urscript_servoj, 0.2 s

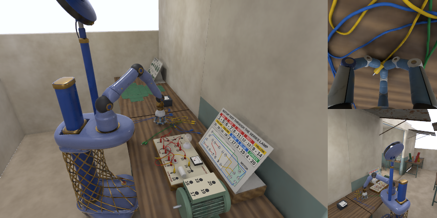R joints -55 57 -12 96 21 30 119, 398 346 1, 0 -1 -100, 2 -100 1, 7, tips 0 -13 130, 8 7 129, -7 8 129. Torso joints 584. Base. Camera 472 -1036 909, -3 88 -48, 100 3 1
servoj([-0.9570, 0.9962, -0.2137, 1.6703, 0.3608, 0.5177, 2.0727])
rq_move(242)
set_thumb([0.000, -0.013, 0.130])
set_index([0.008, 0.007, 0.129])
set_middle([-0.007, 0.008, 0.129])
set_torso([0.584])
set_base([0.000, 0.000, 0.0000])

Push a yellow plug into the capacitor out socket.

servoj([-0.9688, 0.9454, -0.2294, 1.6898, 0.3527, 0.5512, 2.0788])
rq_move(255)
set_thumb([0.000, -0.003, 0.124])
set_index([-0.002, -0.001, 0.120])
set_middle([0.002, -0.001, 0.120])
set_base([0.000, 0.000, -0.0001])
